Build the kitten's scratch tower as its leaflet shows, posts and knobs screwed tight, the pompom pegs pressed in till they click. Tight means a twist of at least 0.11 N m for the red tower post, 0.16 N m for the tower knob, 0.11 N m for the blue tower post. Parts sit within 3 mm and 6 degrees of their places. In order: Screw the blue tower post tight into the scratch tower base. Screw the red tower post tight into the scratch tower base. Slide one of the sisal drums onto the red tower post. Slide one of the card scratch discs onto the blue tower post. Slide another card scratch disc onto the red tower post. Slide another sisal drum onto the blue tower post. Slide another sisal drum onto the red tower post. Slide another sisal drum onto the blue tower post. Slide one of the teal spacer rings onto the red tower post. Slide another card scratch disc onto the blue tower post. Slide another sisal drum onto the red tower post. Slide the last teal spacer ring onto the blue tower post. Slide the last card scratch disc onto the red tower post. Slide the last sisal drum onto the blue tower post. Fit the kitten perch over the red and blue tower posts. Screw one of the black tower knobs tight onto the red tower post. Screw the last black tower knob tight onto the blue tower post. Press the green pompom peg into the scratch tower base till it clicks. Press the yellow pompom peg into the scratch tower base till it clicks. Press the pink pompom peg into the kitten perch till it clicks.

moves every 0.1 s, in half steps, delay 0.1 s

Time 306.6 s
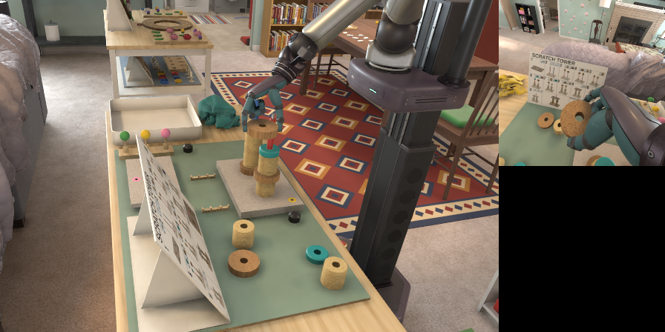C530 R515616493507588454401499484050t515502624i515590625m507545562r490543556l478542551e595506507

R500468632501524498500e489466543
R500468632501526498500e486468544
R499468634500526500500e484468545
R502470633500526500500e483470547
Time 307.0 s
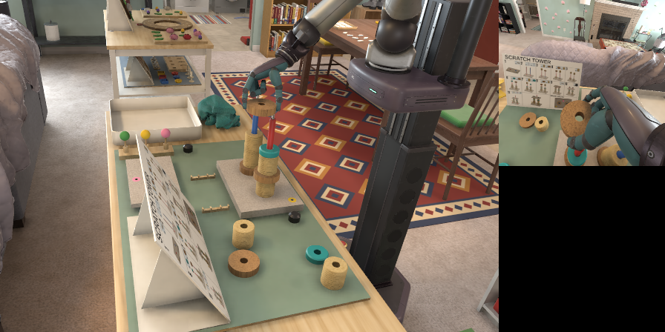C530 R515610516500588453400500499050t515502624i515590625m507545562r490543556l478542551e593501514

R502470633500526500500e483472549
R500472631500526500500t502513500r500501500e479476548
R500486622500524500500e464492534
R501506606500520500500e446510515
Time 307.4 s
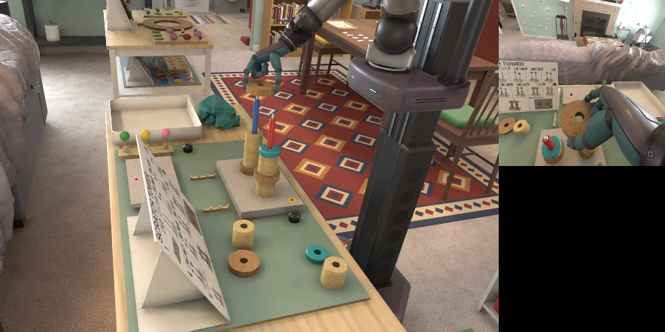C530 R515605538493588454401500515050t515502624i515590625m507545562r490543556l478542551e589496522

R500530570e434532493
R500546537e431542479
R501538513502502501500e454536479
hold
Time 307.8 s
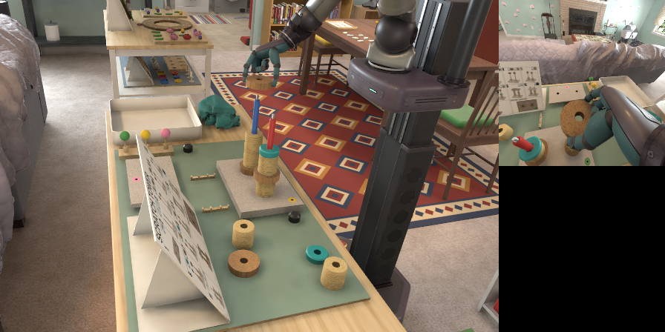C530 R514609552489588454403500524050t516503624i515590625m507545562r490543556l478542551e579499523

hold
R503500503
Rt499513501
hold
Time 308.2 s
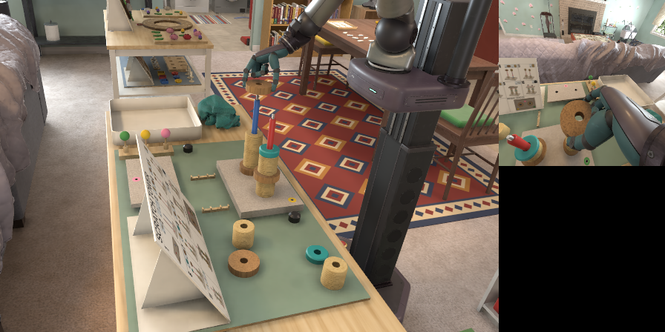C530 R514611553488589455403499524050t516503624i515590625m507545562r490543556l478542551e576502521

hold
R502510501
R502522501
R502532501
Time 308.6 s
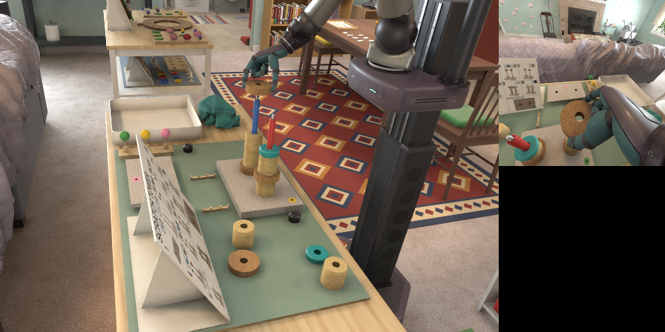C530 R514612552488589455403499524050t515503625i515590625m507545562r490543556l478542551e576502521

R501536502
R501534502
R501536502e465538484
R501534502e465540484
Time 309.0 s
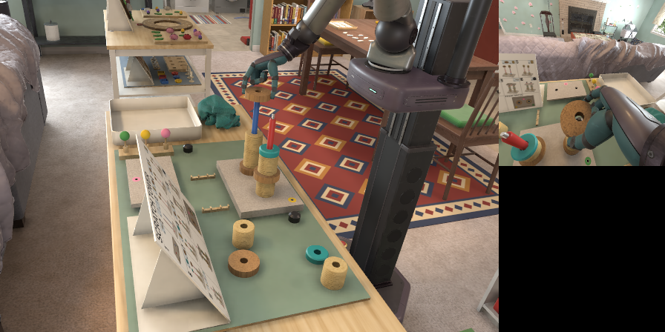C530 R514618552488589455403499524050t515503625i515590625m507545562r490543556l478542551e570508519

R503540503e463544484
R501554502t502513500e453558483
R501572502e443578483
R501590502e434596482
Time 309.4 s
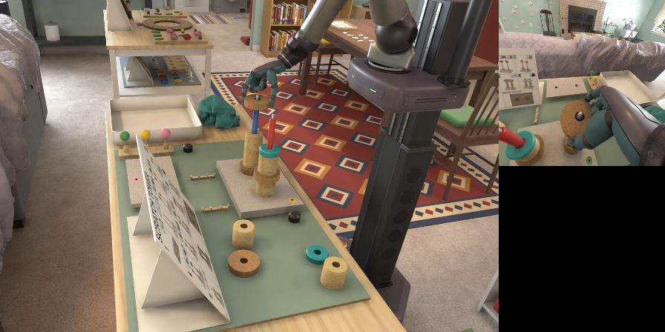C530 R514625552488589455403499524050t515503625i515590625m507545562r490543556l478542551e564515516

R501596502e436602485
R503582503e449588490
R503562503e465568493
R503544503e476548496
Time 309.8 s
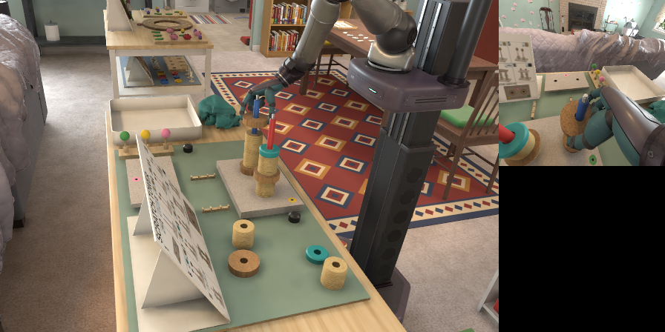C530 R514640552488589455403500524050t516503625i515590625m507545562r490543556l478542551e553531514

R501532502e484536498
R501520502e490522499
Re496510499
hold
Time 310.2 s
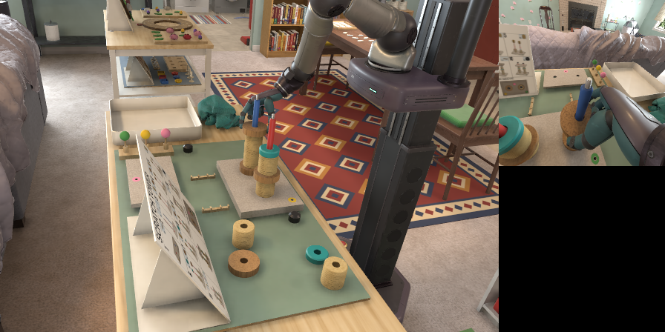C530 R514647552488589455403499524050t516503625i515590625m507545562r490543556l478542551e549539513

Rt499512500
hold
Rt499509500i500490500
Rt501503500i500497500
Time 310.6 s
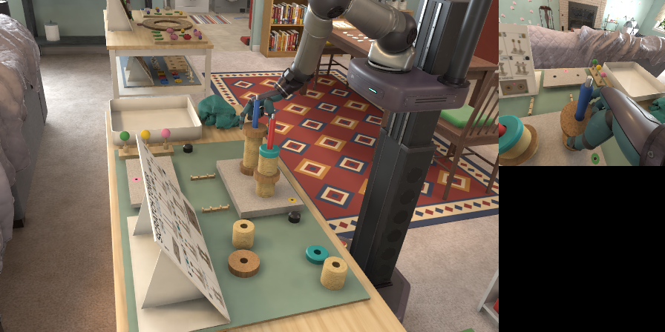C530 R514647552488589455403499524050t515503625i515590625m507545562r490543556l478542551e549539513

Rt501499500i500501500
Rt501497500i500503500
R501494502t500495500i500505500
R501472502t500492500i500508500m500499505r500498503l501498503
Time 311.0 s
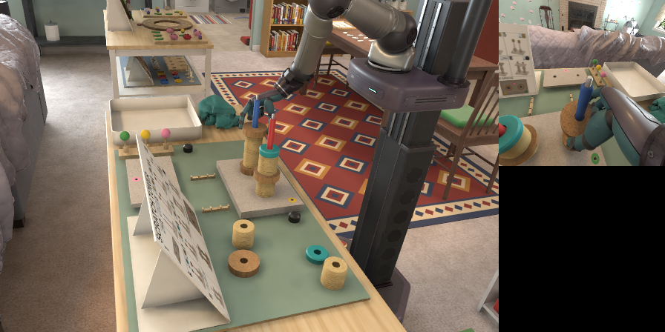C530 R514647552488589455403499524053t516501624i515592625m507545562r490543556l478542551e549539513

R502442501t499505500i500495500m500498512r500497510l501497509
R502408501t499505500i500495500e552404508
R502386501t500509500i500495500e573382513
R501372502t500504500i500497500e591368522
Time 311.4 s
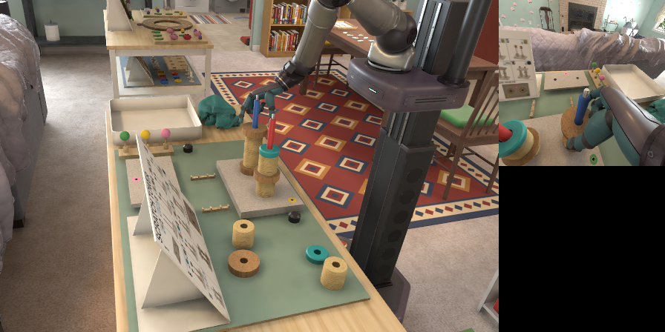C530 R514639552488589455403499524051t515501625i515591626m507543572r490540564l479539558e553530514

R501366502t500502500i500496500e607362535
R501366502t500506500i500491500m500500498r500500498l500500498e621364549
R503370497t500502500i500498500m500501500r499500500l500499500e635372561
R513388476498496499500t500500499i500501500r500500501e643388563
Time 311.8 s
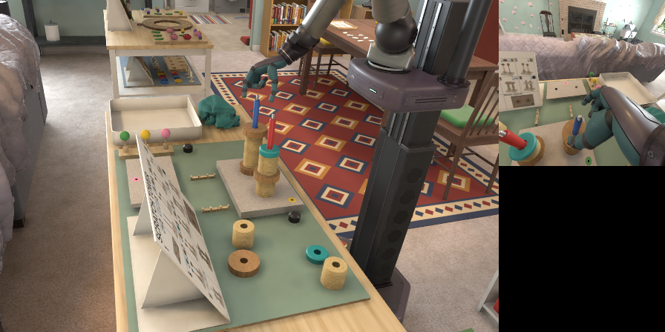C530 R514617552488589455403499524045t515505625i515587625m506543574r490540566l479539559e571507519

R526414451498494499500t500498500m500500501r500500501l500500501e642412559
R538462421501488498500i500502500e609454525
R543506402501486498500e569492483
R547538393500484500500e539522446
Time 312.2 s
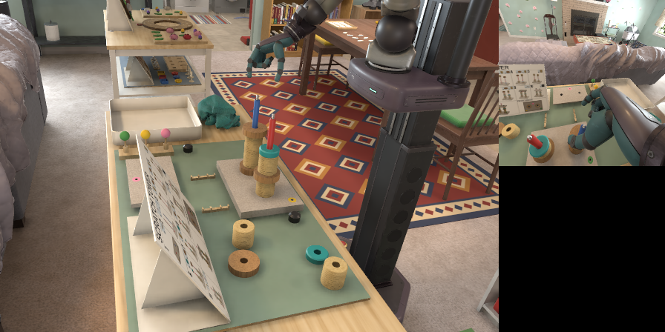C530 R518601545490588454402500521045t515505624i515588625m507544574r490540566l478539560e594491528

R548552389500484500500e529536429
R548554391500484500500e533544424
R550552391500484500500e539548424
R549552393498484499500e545552425
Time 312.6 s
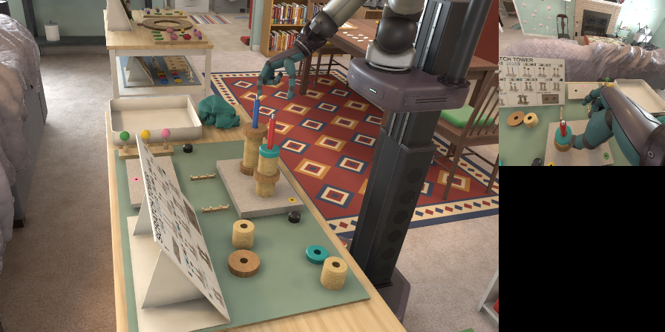C530 R526609526494589454401500512046t515505625i515588626m507543574r490540566l478539560e601496518

R550552391498484499500e550552430
R550552391498484499500e554554436
R550552391498486499500e559554443
R549552393500486500500e561554450
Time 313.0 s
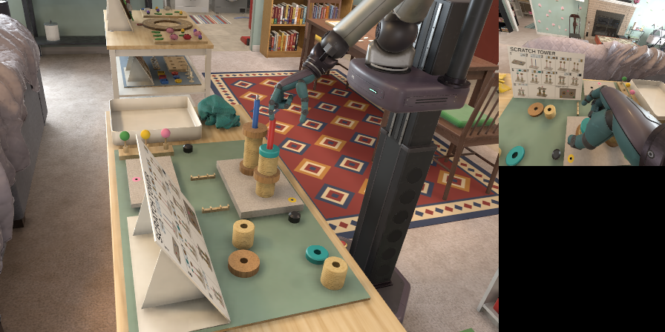C530 R534618507499589454400500502045t515505625i515588626m507543574r490540566l478539560e609505506

R549552393500484500500e559554456
R550550391500484500500e558554462
R550552391498484499500e557554466
R550552391498484499500e554554469
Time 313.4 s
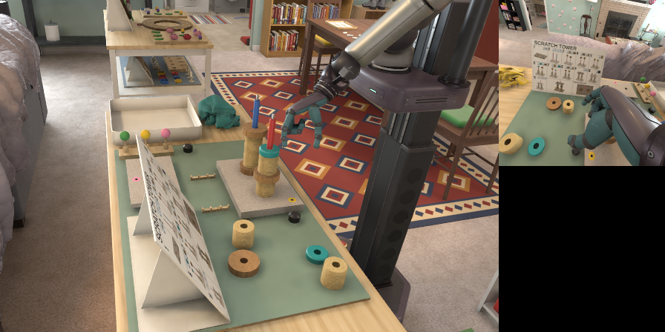C530 R543627488503589454400500493045t515505625i515588626m507543574r490540566l478539560e619514498

R550552391500484500500
R548550391500484500500
R548552391500486500500
R547552393498486499500e537556477
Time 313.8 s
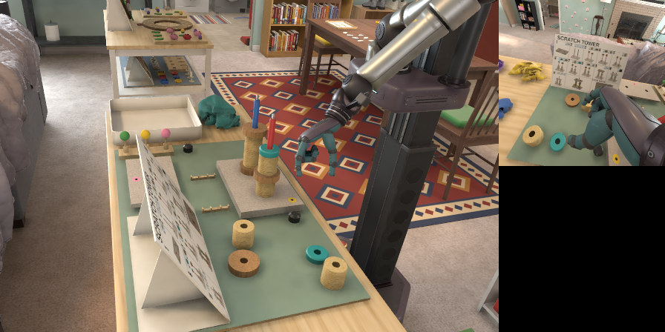C530 R551636468508588454401501484045t515505625i515588626m507543574r490540566l478539560e627523493

R550552391498484499500
R550552391500482500500
R546558396500482500500
R537576417e521582475
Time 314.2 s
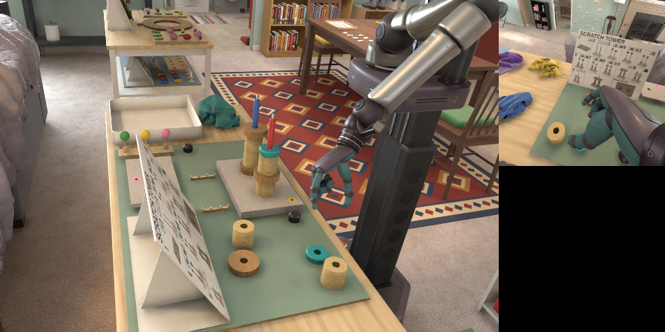C530 R560645449513588455403501475045t515505625i515588626m507543574r490540566l478539560e633532489

R526592443
R514592473
R507574489
R502544501
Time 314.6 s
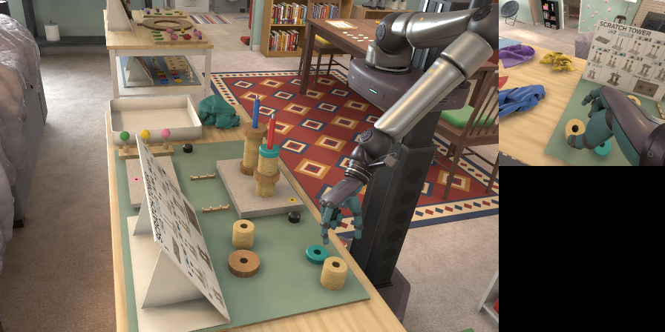C530 R565660437515588456405501470045t515505625i515588626m507543574r490540566l478539560e635546485

hold
hold
hold
R499520502499498502500
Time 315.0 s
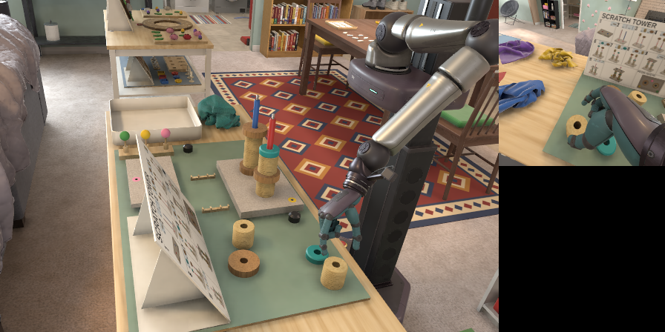C530 R565666437515588455405501470045t515505625i515588626m507543574r490540566l478539560e636552483

R501542504
R501562504e510574494
R501564502t500504500i500496500
R501560502
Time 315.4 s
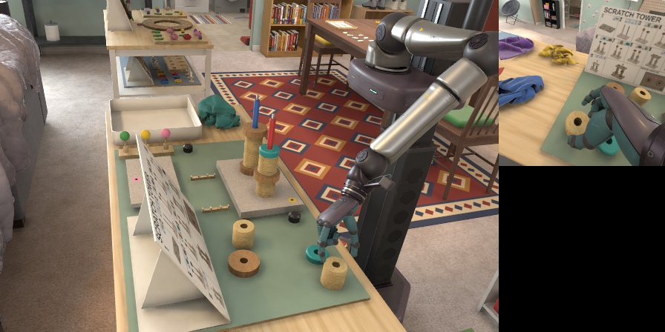C530 R565673437515588456405500469045t515505625i515588626m507543574r490540566l478539560e636558483

R501548502t500504500i500496500
R501532502t500504500i500495500
hold
Rt500503500i500501500
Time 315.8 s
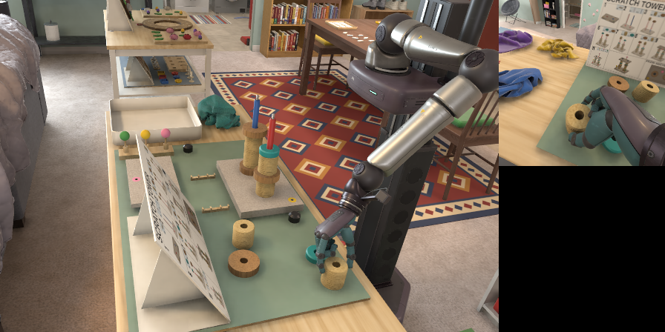C530 R565681437515588455405500469038t515510625i515583626m507543574r490540566l478539560e637568482

Rt500503500
Rt500499500i500499500
Rt500503500i500493500m500500499l501500499
Rt500508499i501488499m500500497r500500497l501500497
R499498502t500512499i501486499
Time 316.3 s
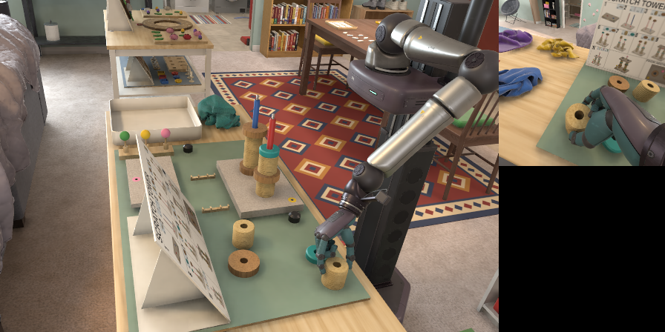C530 R565681437515588455405500469036t515512625i515581626m507543574r490540566l479539559e637568482

Rt501512499i501488499m500500497r500500497
R499494502t501514498i501487498m500500497r500500497l501500497
R499470502i501487498m500500497
R498442506498502501500m500500497r500500497
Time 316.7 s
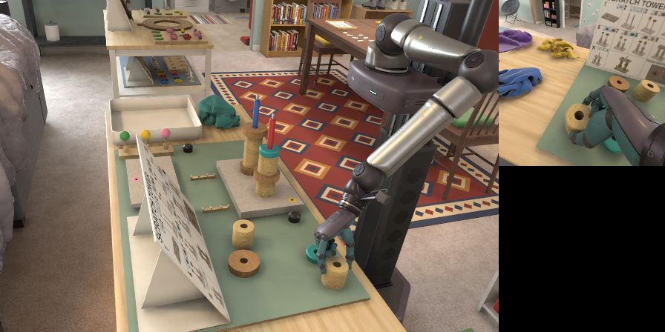C530 R565681437515588455405500469034t515513624i515580625m507544570r490540562l479539556e637568482

R493414519498504501500m500500497r500500497l500500498
R486400538499508502500e505410512
R473398561500514500500t501514499m500500497r500501497l500501498e496406515
R464406579500520500500e495412517
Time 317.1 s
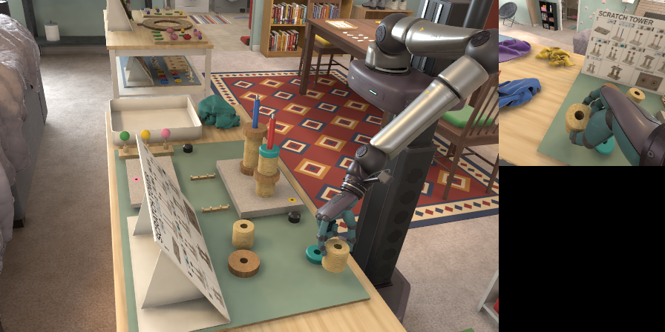C530 R563667441512588454404499472034t515513624i515580625m507544566r490540559l479539553e637557483

R459412591501524498500e489416520
R456414594500524500500m500501498r499501499l500501499
R456416594500524500500
R456416594500524500500
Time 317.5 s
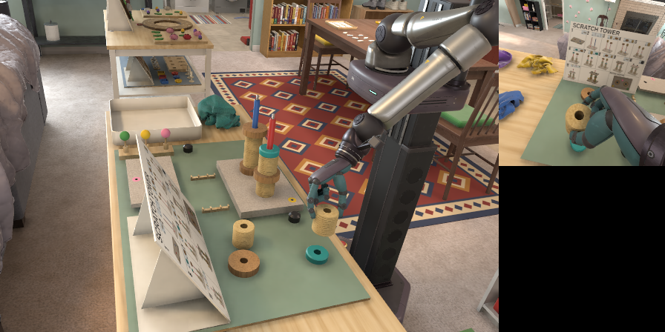C530 R556652455506588453401499485034t515513624i515580625m507544564r490541557l479541552e636542486

R458414594500524500500r500502499l500501499
R458414594500522500500e476416537
R458416594500522500500e476418543
R456416594500524500500e474416549
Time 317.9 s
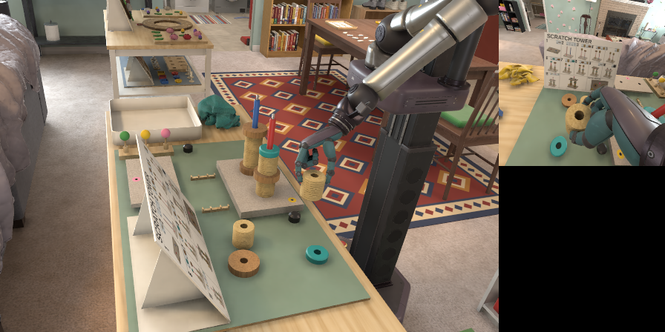C530 R548637471500588453400499499034t515513624i515580625m507545563r490543556l478542551e632527492

R456416594500524500500e472414557
R456414594500524500500e473412563
R458416594500524500500e473414571
R459416592500524500500e476416581
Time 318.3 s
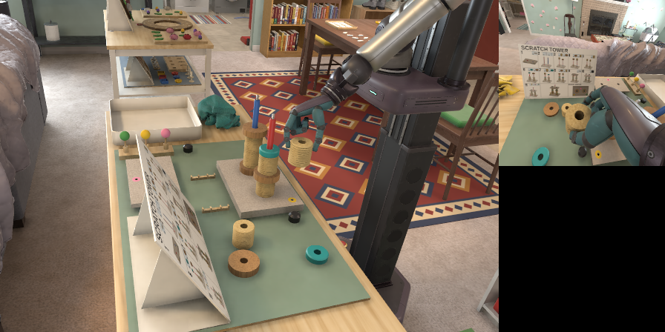C530 R540623487493588453401499513034t515513624i515580625m507545563r490543556l478542551e627512501

R458416594500524500500e480420590
R456416594500524500500e484424597
R456414594500524500500e491430603
R459418592500524500500
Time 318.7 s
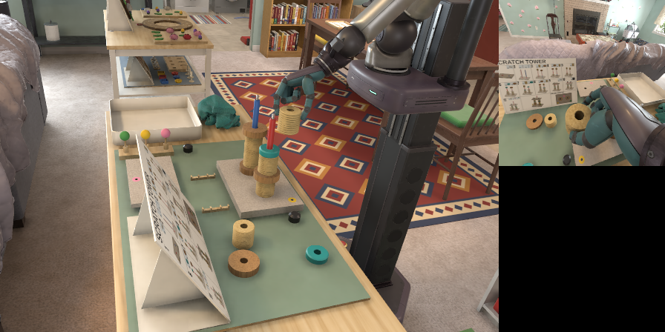C530 R533608503487588455404500527034t515513624i515580625m507545563r490543556l478542551e623498516

R460436589500522500500
R464462579500520500500
R475500553
R488528528
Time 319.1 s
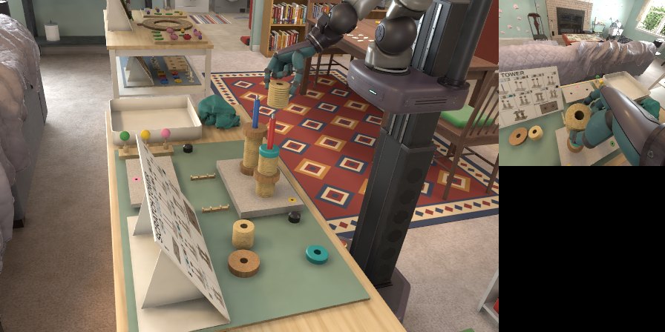C530 R526598517481588456408500539034t515513624i515580625m507545563r490543556l478542551e621489532

R498532508
R499520502
R501506502500502500500
R501500504
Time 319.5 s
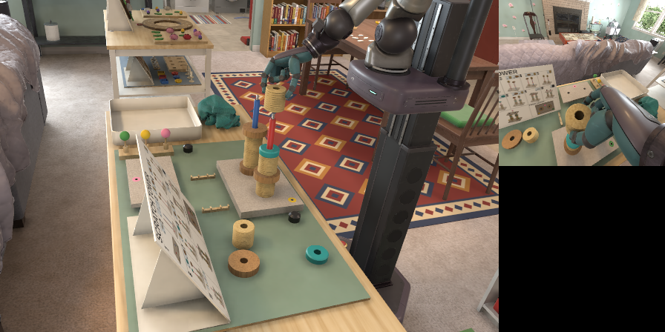C530 R525603519481588457409500540034t515513624i515580625m507545563r490543556l478542551e617491526

hold
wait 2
R501510502
R503524503
R503534503
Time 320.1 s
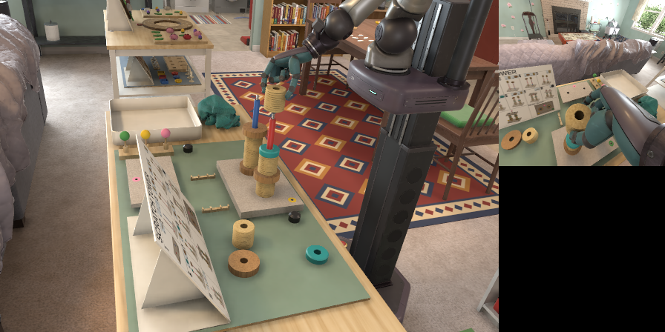C530 R525603519480588457409500541034t515513624i515580625m507545563r490543556l478542551e617491526

R503536503
R501536504
R501538504t503514498
R501540504e478542442
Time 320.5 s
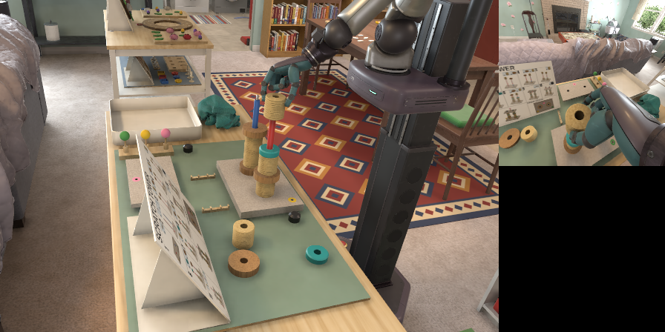C530 R525609519480588457409500541034t515513624i515580625m507545563r490543556l478542551e614496518

R501546502e477552438
R501566502
R501584502t500514499
R501584504
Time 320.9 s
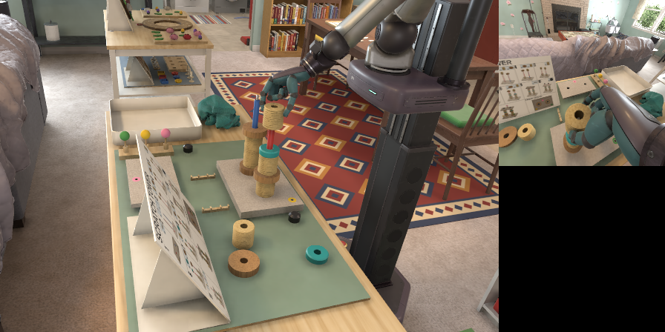C530 R525618519480588457409500541034t517513624i515580625m507545563r490543556l478542551e609505507

R501570504
R501550504
R501536504e490550468
R501520502e497532479
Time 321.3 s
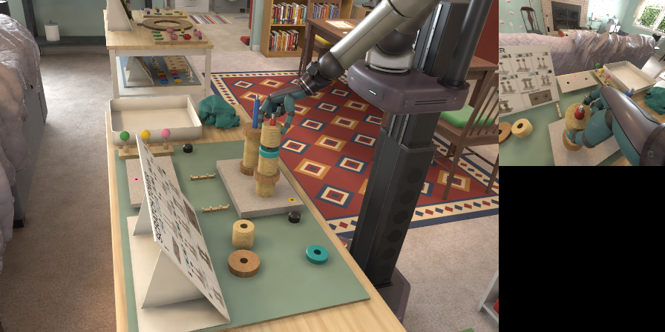C530 R525631519480588457409500541034t516513625i515580625m507545563r490543556l478542551e602519495

Re503518488
hold
hold
hold
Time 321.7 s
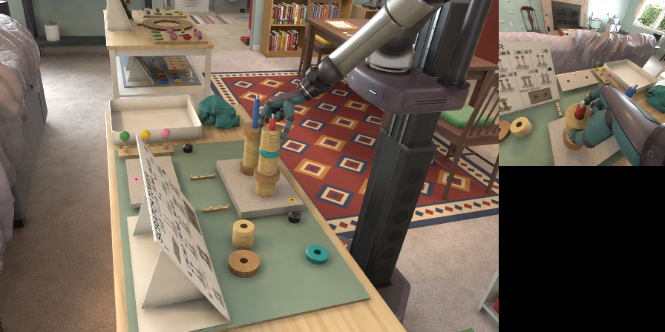C530 R525634519480588457409500541034t516513625i515580625m507545563r490543556l478542551e602523492

Rt500507499i500493499
Rt500499500i500499500
Rt500498500i500502500
R501494502t500496500i500504500
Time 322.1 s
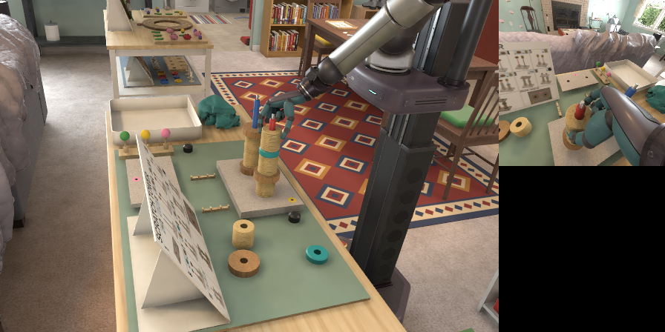C530 R525634519480588457409500541036t515511624i515581625m507545563r490543556l478542551e602523492

R501470502t500493500i500508500m500499503r500499502l500499501
R501440502t500498500i500503500m500499505
R501404502t500495500i501505500m500499507r500498506l501498505
R504386499500498500500t500498500m500500506r500499504l501499503
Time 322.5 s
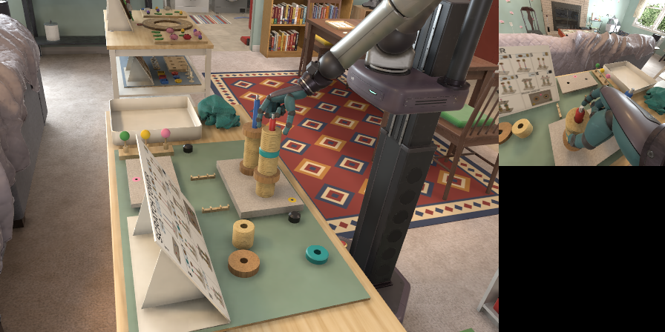C530 R525628519480588457409500541043t515507625i515587625m507544567r490542558l478541552e604518496

R514404479500494500500i500503500m500500506l500500504
R526442455500488500500r500500502l500499504
R537504433500482500500e550510491
R542552422500478500500r500500502l501499503
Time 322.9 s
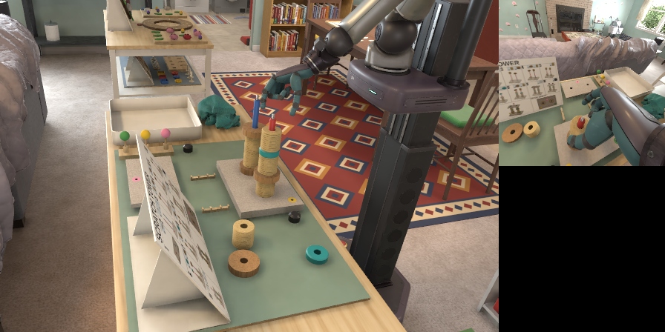C530 R528613515482588456407500537047t515504625i515590625m507543573r490541562l478539557e613500513

R545584419500476500500m500500501r500500502
R545594417500478500500r500500502
R546596419500478500500r500500502
R546596419498478499500e539610425
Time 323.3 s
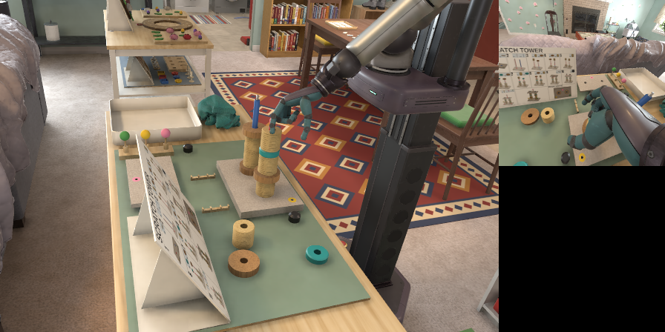C530 R535626500488588455403499525047t515504625i515590625m507543574r490541565l479539559e619512500

R546596419498476499500r500499501e542610437
R547596417498476499500e543606447
R547596417500478500500
R546596419500478500500
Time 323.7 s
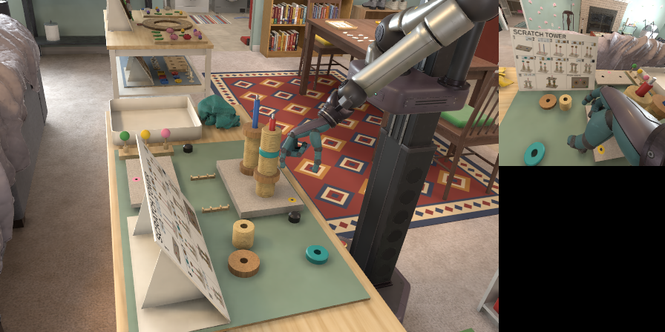C530 R543643485495588453401500511047t515504625i515590625m507543574r490540566l479539559e625530489

R545596419500478500500
R545596419500478500500e536596481
R545594417500478500500e535594486
R544590421500478500500e536590491
